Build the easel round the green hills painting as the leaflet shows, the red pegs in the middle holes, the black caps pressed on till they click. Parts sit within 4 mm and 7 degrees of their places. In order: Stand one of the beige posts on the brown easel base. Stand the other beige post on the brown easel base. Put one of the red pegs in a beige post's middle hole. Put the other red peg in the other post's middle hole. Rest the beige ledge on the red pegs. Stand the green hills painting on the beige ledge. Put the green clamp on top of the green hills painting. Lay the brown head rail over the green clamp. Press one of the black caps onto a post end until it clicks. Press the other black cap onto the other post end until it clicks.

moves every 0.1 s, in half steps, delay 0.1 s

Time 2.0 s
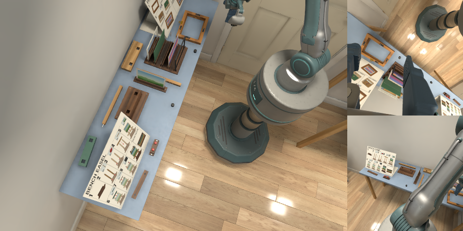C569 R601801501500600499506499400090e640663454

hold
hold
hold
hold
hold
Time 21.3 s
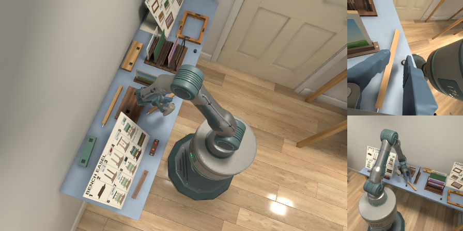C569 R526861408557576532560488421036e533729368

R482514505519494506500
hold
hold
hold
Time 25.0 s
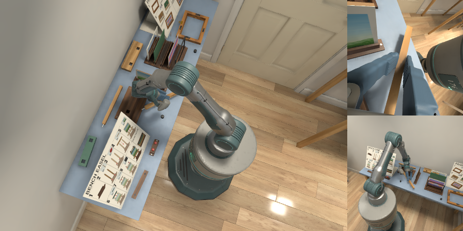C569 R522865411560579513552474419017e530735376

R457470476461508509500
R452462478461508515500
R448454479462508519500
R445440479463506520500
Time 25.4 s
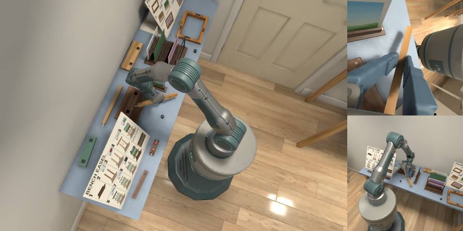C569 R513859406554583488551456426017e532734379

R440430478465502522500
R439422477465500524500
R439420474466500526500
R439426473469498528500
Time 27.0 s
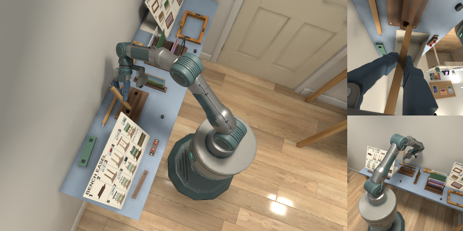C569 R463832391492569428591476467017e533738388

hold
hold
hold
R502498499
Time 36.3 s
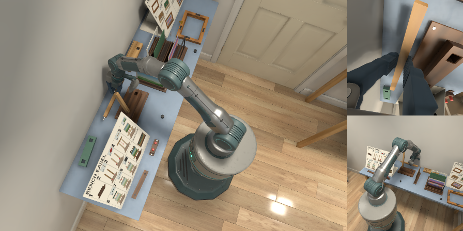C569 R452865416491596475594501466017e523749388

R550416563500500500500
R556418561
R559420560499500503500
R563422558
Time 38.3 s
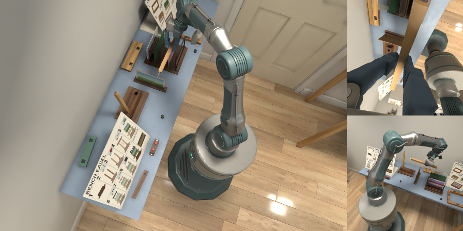C569 R525800448482595473593507463017e575715383

R500576423497502503500
R486584426496504501500
R482586428498506501500
R483584427500506500500
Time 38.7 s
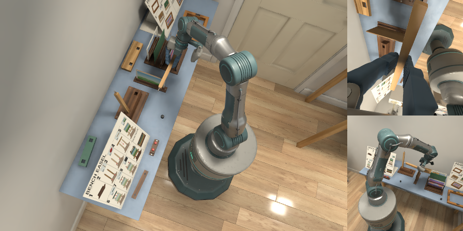C569 R525816433480594472592508461017e577711376

R487582428500506500500
R490582427499506498500
R491584428500506496500
R495586428502508495500
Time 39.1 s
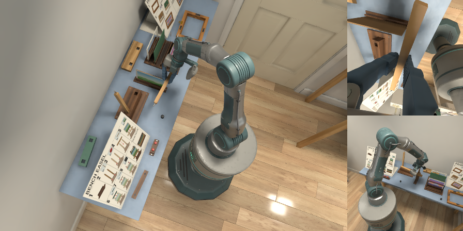C569 R522834419480594473590507457017e574711375

R497588431502510495500
R500592438501512493500
R497594450503514492500
R489600472502514492500
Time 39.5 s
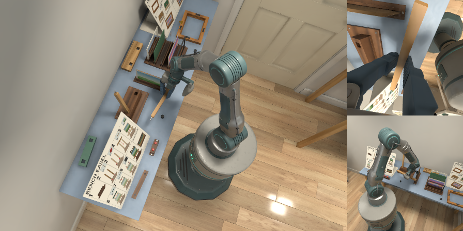C569 R521853406483595475587503451017e568714376

R485598490503514494500
R485588502502510496500
R492568505
R498548504503502501500
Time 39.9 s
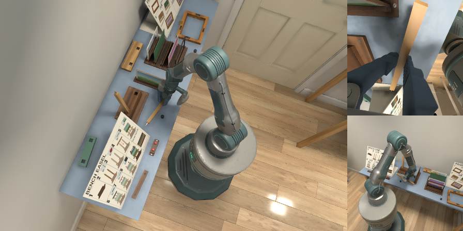C569 R518872404485596478583500444017e556722386

R501534502
R500522500
R502514499500500500500
hold
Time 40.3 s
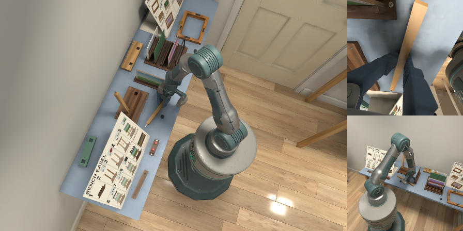C569 R518879404485597479582500443017e551728391

hold
R502500499
R502498499500500500511
hold
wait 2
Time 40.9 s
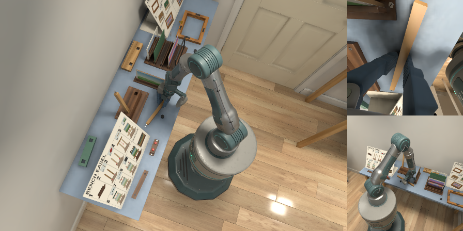C569 R518879404485597479582500443026e551728391

hold
R503498498
R505494497
R509482499
R508466502
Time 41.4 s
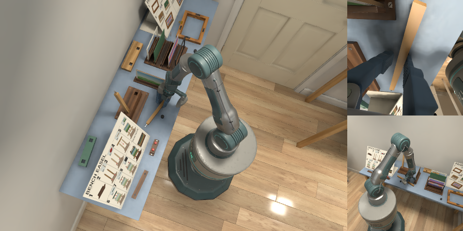C569 R518879404485597479582500443028e551728391

R506452501498498494500
R505448494495494486508
R504460488495492475500
R507476486498492465500
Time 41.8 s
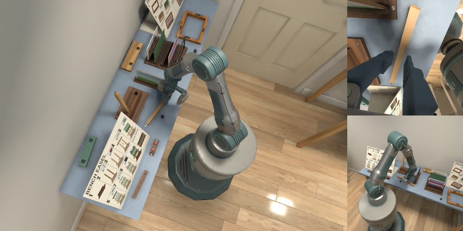C569 R519870404491597477584494445029e554723387

R509488489503494462500
R511492495509494460500
R509494503516494463500
R506496508522496464500
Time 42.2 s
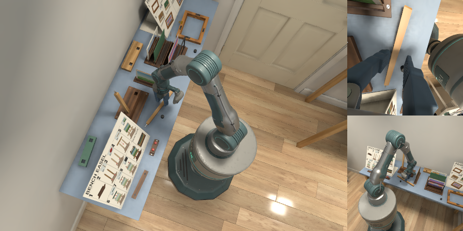C569 R521868403518596480582474448036e549724383

R502494511525496469500
R501494509529496472500
R501494502532496475500
R502494492537496480500
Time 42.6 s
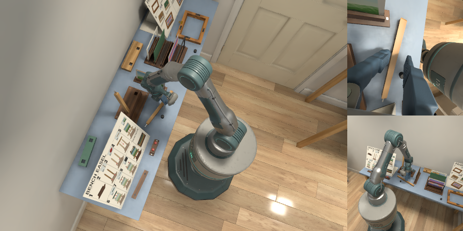C569 R521867405539592498577466445036e540727378

R505490485537494484500
R509486483539492488500
R508480490540492493500
R504476495540492498500
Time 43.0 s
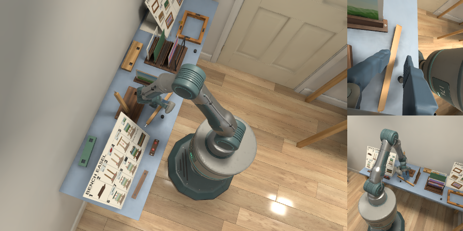C569 R522865403548585523576474440036e535728370

R497476502540492502500
R492482507538490506500
R491496512535490507500
R492508514529490508500
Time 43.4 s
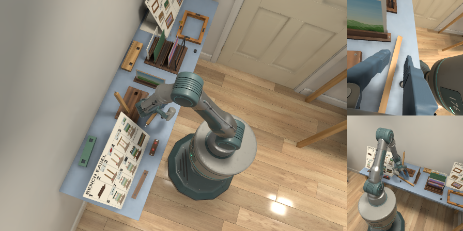C569 R520862404543575551581494441036e532727360

R497510509
R499504503507496503500
hold
hold
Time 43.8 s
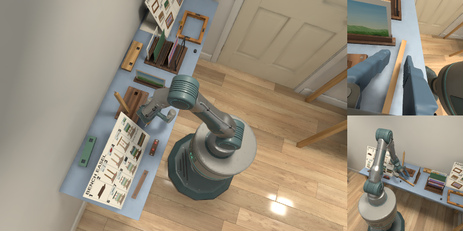C569 R520863406539572558582500443036e529729359

hold
R507516507
R513536515
R515548521
R512544518
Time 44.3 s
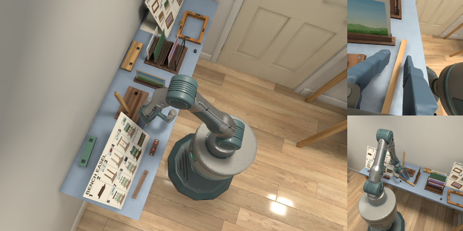C569 R521867407539572558582500443036e527731361

R512536514
R508528509
R505518507
R501512504498500501486
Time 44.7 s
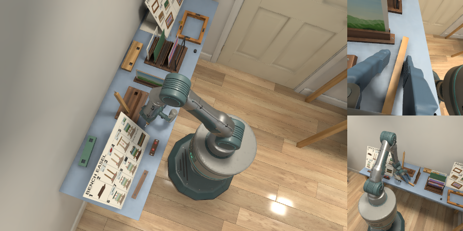C569 R523875410540572558582500443036e522737365

R499504503
R499500503
R500498500
hold
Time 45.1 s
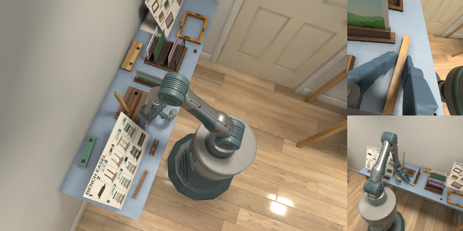C569 R523877411539572557582500443022e522739366

R502498499502500499486
hold
hold
hold
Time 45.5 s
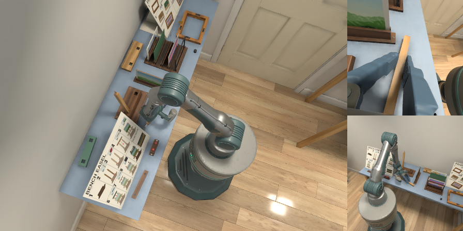C569 R522877412540572557582499443017e521739366

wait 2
R502480499
R504462499499502498500
R516452502491510494500
R527456504484518487500
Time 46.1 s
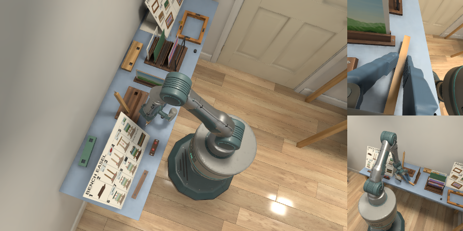C569 R523873412541572556582498443017e523736365

R529466500477524484500
R525476495474526483500
R518484490469524487500
R512486489467522491500
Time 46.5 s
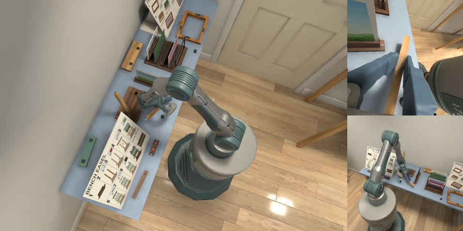C569 R528867412556574537571480432017e529733370

R505482489466520496500
R498478489466520499500
R488470494465518502500
R480460499463516504500
